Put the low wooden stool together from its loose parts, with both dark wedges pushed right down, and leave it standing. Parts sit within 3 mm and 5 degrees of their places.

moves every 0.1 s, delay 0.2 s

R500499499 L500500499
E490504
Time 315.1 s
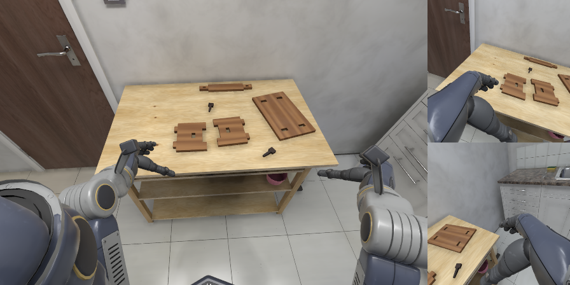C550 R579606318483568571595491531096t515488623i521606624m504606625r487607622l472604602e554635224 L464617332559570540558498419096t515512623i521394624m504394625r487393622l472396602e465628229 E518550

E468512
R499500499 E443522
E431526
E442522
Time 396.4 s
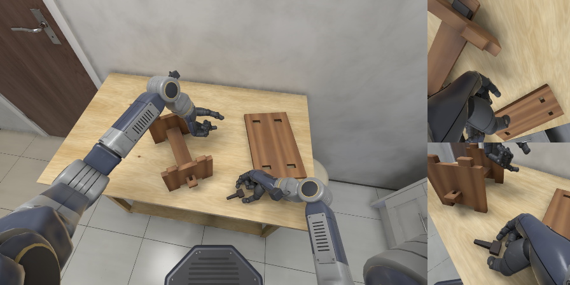C557 R524669308446582480465500594022t515521625i515573625m506543574r490540566l478539560e558628218 L503643362591539511539408504025t515481624i515426625m507457574r490460566l479461560e425611292 E500557

Rt499503499i500498499
Rt500506498i501494498m500500497r500501498l501500498
Rt500508497i502492497r500500497
R499493499501500499500t500507498i501494499m500500497l501501497
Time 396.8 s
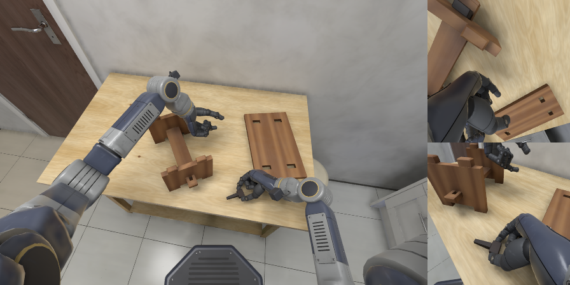C557 R524669309446582480465500594012t516528625i515566626m506543574r490540566l478539560e559628218 L503643362591539511539408504025t515481624i515426625m507457574r490460566l479461560e425611293 E500557

R498481499501498498500t499505499i500496499m500500497r500500497
R495468498503492495500m500500497l500500498
R489457497506485491500t500504499m500500497r500501498l500501498
R485452495508480488500t501505499i501494499
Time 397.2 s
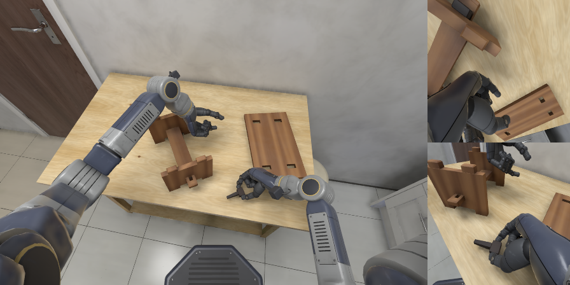C557 R523664308449583480463500593011t515529624i515566625m507544570r490540562l479540556e559628218 L503643362591539511539408504025t515481624i515426625m507457574r490460566l479461560e425611292 E500557

R482451494509477488500t501506499m500500498r500501498
R481453494510476488500t501507498i501493498m500501498l500500498
R481455494510475489500t501508498i501492498m500501498r500501498l500500498
R481458493510475491500t501509498m500500497r500501498l500501498
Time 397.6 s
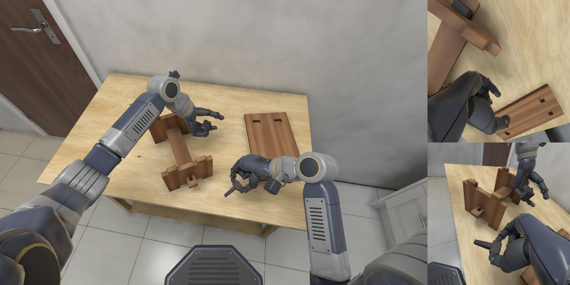C557 R517644307471593479436497577011t515528625i515566625m507544567r490541560l478541555e556631228 L503643362591539511539408504025t515481624i515426625m507457574r490460566l479461560e425611292 E500557

R481462493511475492500i501492498m500500497r500501498l500501498
R483469494511477494500t501508498i501493498r500501498
R486478495509482496500t501506499i501494499
R488484496508485498500t500504499i500495499m500500501l501500500e495497521
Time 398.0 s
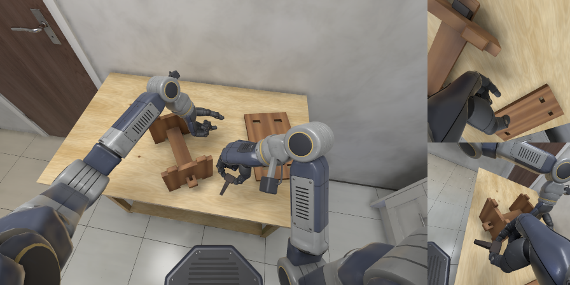C557 R510626304491599488412498548011t516529624i515565625m507544564r490542558l478542552e548633247 L503643362591539511539408504025t515481624i515426625m507457574r490460566l479461560e426611292 E500557

R487484496510484499500i500496499m500500502r500500501l501499502e502497520
R484484496513481499500m500500503r500499502e502496519
R482486496516479500500m500500503r500499503l500499502e501497511
R482491496519479502500e501500501
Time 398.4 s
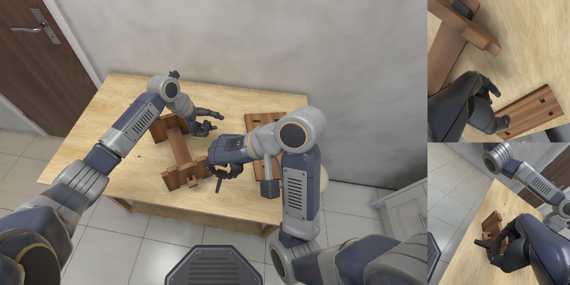C557 R504619304496600502403496524012t516528624i515566625m507544565r490542558l479541552e545631258 L503643362591539511539408504025t515481624i515426625m507457574r490460566l479461560e426611292 E500557

R482498497521481503500t501505499i501494499l500500501
R483504498522483504500t501506499i501493499
R484510500524486505500t501507498m500500499r500500499l501500500
R485517502526488506500t500508498i501492498r500501498l500500499
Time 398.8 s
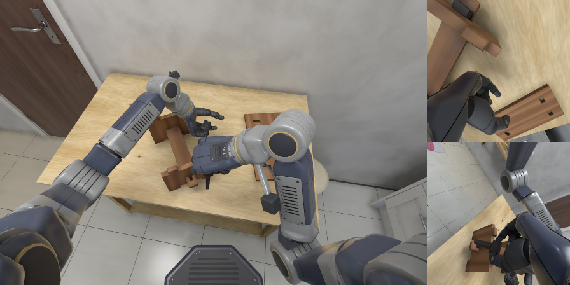C557 R496616304490595529401492492011t516529624i515566625m507544567r490541560l478540554e546631259 L503643362591539511539408504025t515481624i515426625m507457574r490460566l479461560e426611292 E500557

R486523504527490506500t500509498i501491498m500500498l500501498
R487528505527492505500m500501498r500501498
R488532506527494504500m500501498r499501498l500501498
R488535507526495503500m500501498
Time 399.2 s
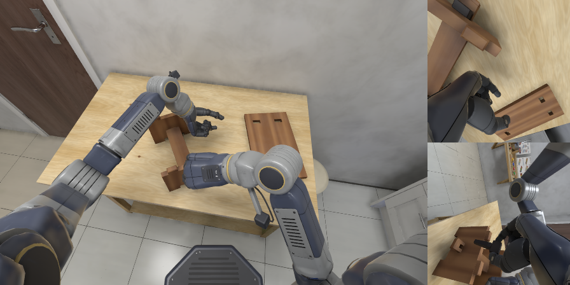C557 R489623307476576560405492471011t516529624i515565626m507544566r490542558l478541553e554633240 L503643362591539511539408504025t515481624i515426625m507457574r490460566l479461560e426611292 E500557

R492533508519497502500
R495527510510499501500
R497517507504500500500
Rt501506498i501493498
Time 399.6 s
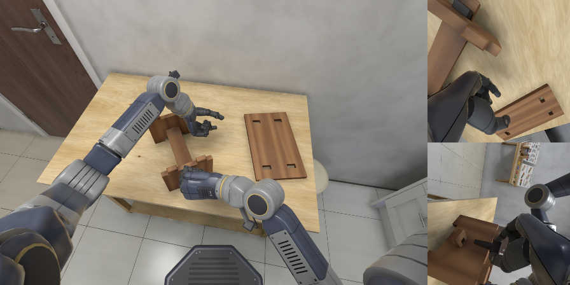C557 R484637311469553579407500464011t516529624i515565626m507545563r489543557l478542551e563629222 L503643362591539511539408504025t515481624i515426625m507457574r490460566l479461560e426611293 E500557

R500501499t501504499i501496499m500499501r500499501l501499501
Rm500499503r500499502l501499502
hold
R500503501499499499500t500504499m500500503r500499502l500499502
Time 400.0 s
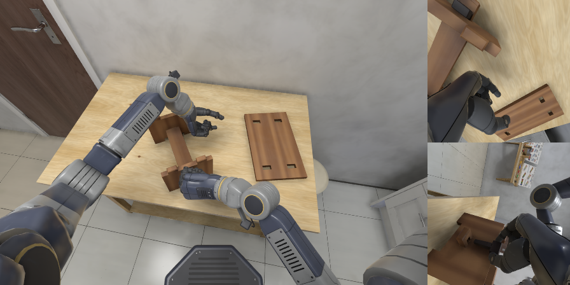C557 R483640313469552580407501464012t516528624i515566626m507545564r490542557l478541552e564629222 L503643362591539511539408504025t515481624i515426625m507457574r490460566l479461560e426611292 E500557

R498507504497497497500
R498507504497497498500
R499505501498498499500
R501504499
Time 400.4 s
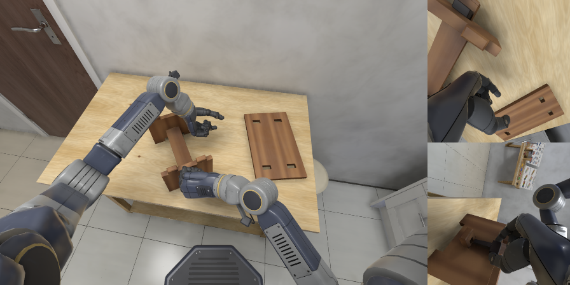C557 R483642314469554578408502461012t516528624i515566626m507544567r490541560l478540554e563630224 L503643362591539511539408504025t515481624i515426625m507457574r490460566l479461560e426611293 E500557

R501504499
R500504499
R500504499
hold
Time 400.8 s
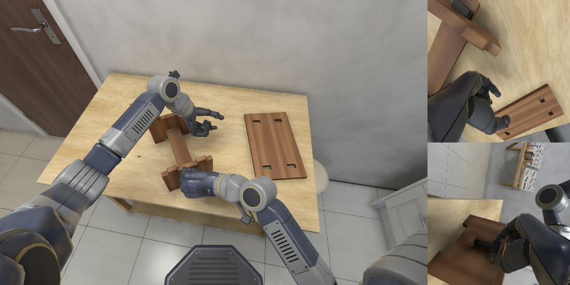C557 R483644314468556577408502460012t516528624i515566626m507544567r490541560l478540554e562630225 L503643362591539511539408504025t515481624i515426625m507457574r490460566l479461560e426611292 E500557

R500501499
hold
hold
R500507499498501499500
R500515500497501499500
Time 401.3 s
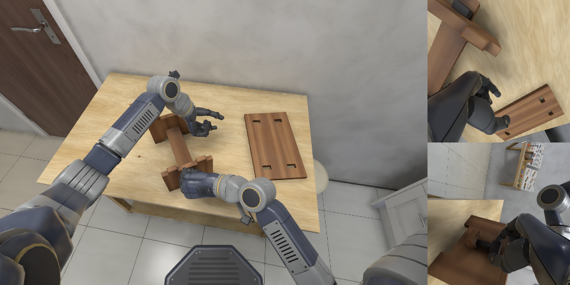C557 R483645314468556577408502460012t516528624i515566626m507544567r490541560l478540554e562630225 L503643362591539511539408504025t515481624i515426625m507457574r490460566l479461560e426611292 E500557

R500516500498500499500
R500514500498500499500
R500511499
R500508499
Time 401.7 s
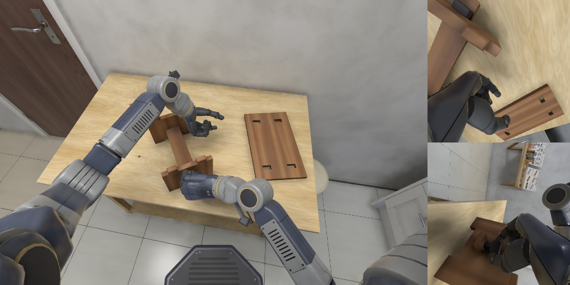C557 R483650314469558575408502461012t516528624i515566626m507544567r490541560l478540554e562630225 L503643362591539511539408504025t515481624i515426625m507457574r490460566l479461560e426611292 E500557

hold
hold
hold
Lt500502500i500496500m499500501
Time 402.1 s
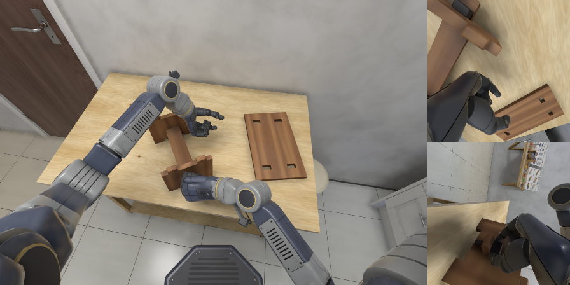C557 R482654314470559575408502461012t515528624i515566626m507544567r490541560l478540554e562630225 L503643362591539511539408504025t515481624i515426625m507457574r490460566l479461560e426611292 E500557

Lt500514501i500482499m499496512r500499504l500500501
Lt500534497i502468495m498473535r498493527l501501514
Lt501547487i505454485m498435538r496456548l497480540
Lt499540483i505466486m499421520r497422538l492438539
Li504479489m500443501r499419511l489417509
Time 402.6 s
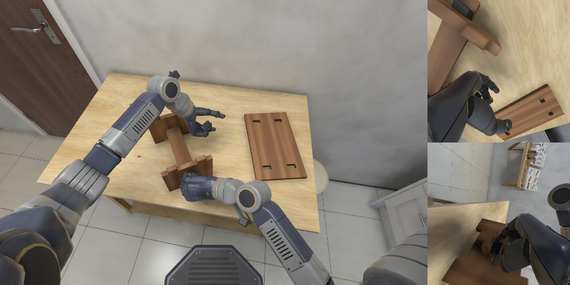C557 R482654314470559574408502461012t515528624i515566626m507544567r490541560l478540554e562630225 L503643362591539511539408504050t514495625i515409624m505452590r488460573l479462563e426611292 E500557

Lt500509492i502490493m500474493l492437488
Lt501503496m500490495l499473483
Lr500494496l501493493
Rt501502500i500497500 L506496498500499499500l501496495
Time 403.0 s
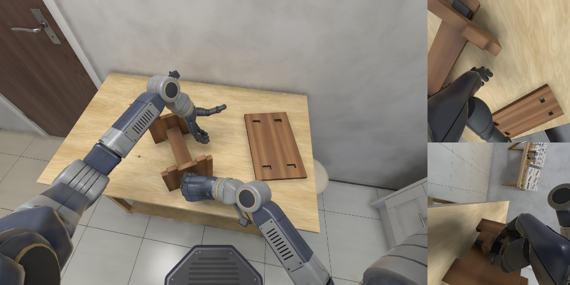C557 R482654314470559574408502461012t515528624i515566626m507544567r490541560l478540554e562630225 L503643362591539511539408504096t514535609i521373609m504375611r487375609l469384593e426611292 E500557

Rt500501500i500499500 L516491495501498498500l500496496
Rt500498500i500502500 L528489492501498498500l499496496
Rt500497500i500503500 L538491491501498498500l500498497
Rt500496500i500504500 L544495492
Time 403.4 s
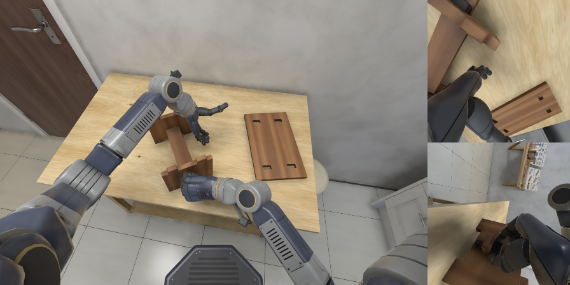C557 R483654314470560574408502461013t515527624i515566626m507544567r490541560l478540554e562630225 L507641361592537512537407505096t515536607i521370607m504370608r488370605l470377586e427611292 E500557

Rt500493500i500507500m500500502r500500502l500500501 L545499494e521493513
R502494496m500499503r500499503l501499502 L544502498e524489516
R505485488m499499505r500498503l501499503 L541505502500501501500
R516480488495503501500m499499505r500499503l501499503 L535506504499502502500
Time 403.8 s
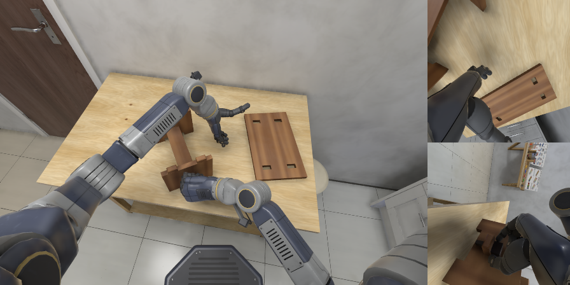C557 R482654314470560574408502461019t515523624i515571626m507544568r490541560l478540554e562630225 L524639358592536514536407504096t515536607i521370607m504370608r488369605l470377586e435610297 E500557

R532480498486508503500 L525506506499502503500
R542481507479512504500r500500502l500500502 L514504506
R545481510475514503500r500500502 L505501503
R545481511474515503500
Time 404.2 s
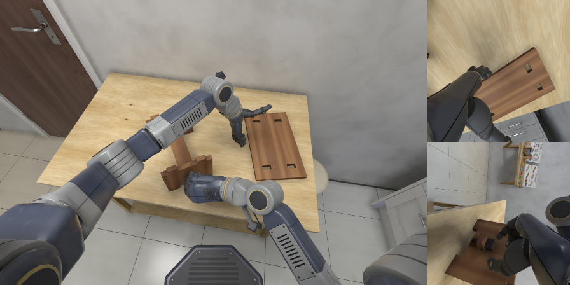C557 R490647311472566570406496466024t515519624i515575626m506543573r490540564l479539558e562629221 L540642360592539512538408505096t515536607i521370607m504370608r487369605l470377586e447605303 E500557

R543481511474516502500r500501501
R541482510474516501500
R539482510474516500500 L500500499
R537483510475517499500
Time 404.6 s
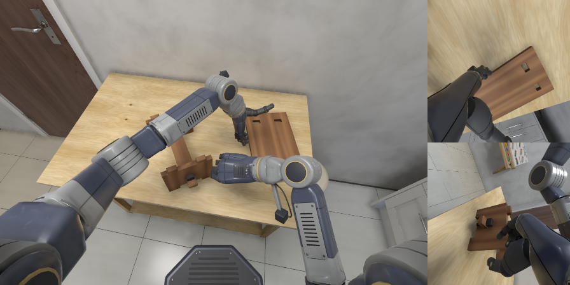C557 R510640315481587546402483492025t515519624i515575626m506543574r490540566l478539559e555632229 L541642361591539512539408505096t515536607i521370607m504370608r487369605l470377586e448604303 E500557

R534483509475517498500
R527486507479514498500
R518490505486509498500
R511492504490507498500e509497522
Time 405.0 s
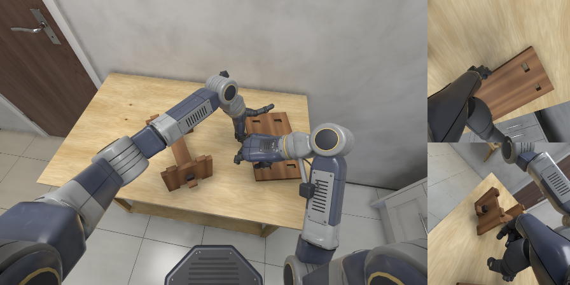C557 R527633317489598515404486522025t515519624i515575626m506543574r490540566l478539559e550633249 L541643361591539512539408505096t515536607i521370607m504370608r487369605l470377586e448604303 E500557

R509493503491506498500e524497516
R512493503490507498500e534495514
R514492503488509498500e538493515
R517490504485511497500e544488519
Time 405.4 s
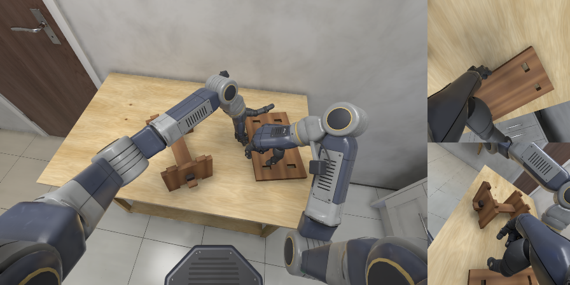C557 R533629319492600498407493536025t515519624i515575626m506543574r490540566l478539559e554631259 L541642361591539512539408505096t515536607i521370607m504370608r487369605l470377586e449604303 E500557

R520488506480514496500e551481522
R521487506478517494500e553474523
R521487505477519493500e549471521
R518487505478519493500e543469520
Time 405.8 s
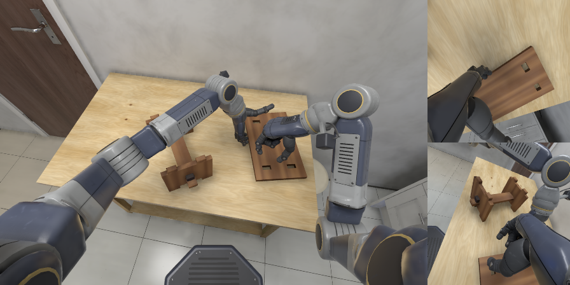C557 R541625320494597475414507551025t515519624i515575626m506543574r490540566l478539559e573626267 L541643361591539512539408505096t515536607i521370607m504370608r487369605l470377586e448604303 E500557

R515488506479519492500e537467518
R513488505480520491500e532466516
R511489505480520491500e527466515
R509490505481521491500e523466514
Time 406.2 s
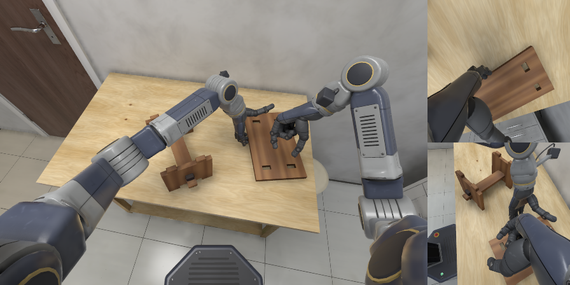C557 R549619322493584446434536565025t515519624i515575626m506543574r490540566l478539559e592612275 L541643361591539512539408505096t515536607i521370607m504370608r487369605l470377586e448604303 E500557

R507491505482521490500e521465512
R506492505483522490500e520463511
R504494505484523489500e518462509
R502495505486523489500e515463508
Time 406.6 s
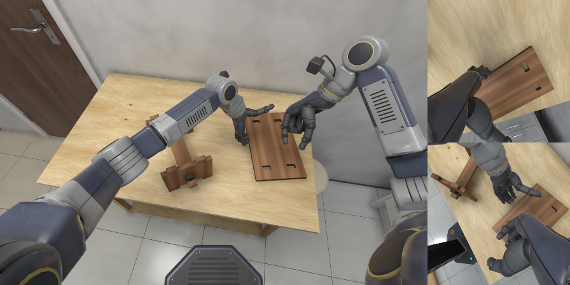C557 R553615324483567427462564567025t515519624i515575626m506543574r490540566l478539559e603597281 L541643361591539512539408505096t515536607i521370607m504370608r487369605l470377586e448604303 E500557

R501497506487524490500e513463506
R500499507489526490500e510464506
R500502509490526491500e508466504
R501505510491527492500e504480502
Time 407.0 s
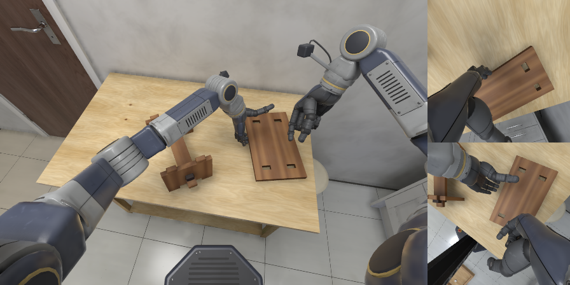C557 R554612326465553423496582558025t515519624i515575626m506543574r490540566l478539559e611581284 L541643361591539512539408505096t515536607i521370607m504370608r487369605l470377586e448604303 E500557

R502508512493528493500e501496500
R503513515495529495500e501505497
R506517518496529496500e501508496
R510521522496529498500e500511495
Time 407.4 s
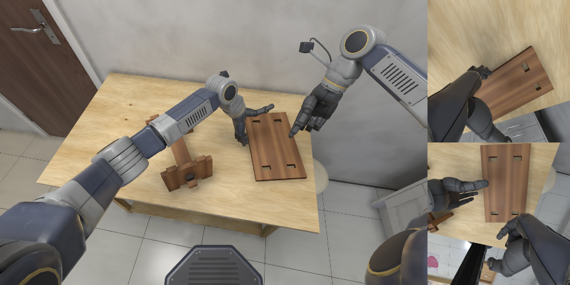C557 R554615332442548435527587541025t515519624i515575626m506543574r490540566l478539559e613572284 L541643361591539512539408505096t515536607i521370607m504370608r487369605l470377586e448604303 E500557

R515526526497529500500e499515494
R520531529499529502500e497520495
R525535532499527504500e493524497
R527534531500523504500
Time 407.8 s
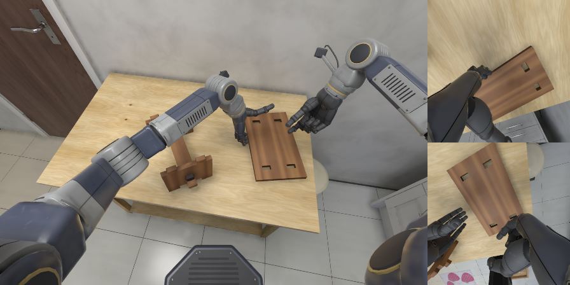C557 R558624343420547463543588519025t515519624i515575626m506543574r490540566l478539559e613577281 L541643361591539512539408505096t515536607i521370607m504370608r487369605l470377586e448604303 E500557

R525530527500518504500
R520522521500513503500
R513515514501508502500
R507508508501505501500
